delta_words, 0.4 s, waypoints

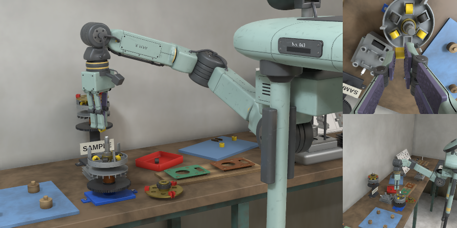R -210 364 1576, 1 100 0, -55 0 -84, 13. Base. Camera 1377, -1 21 98, 100 3 0

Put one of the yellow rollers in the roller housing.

R left 12 down 32 near 13 tipleft 1 close 5 B500500500
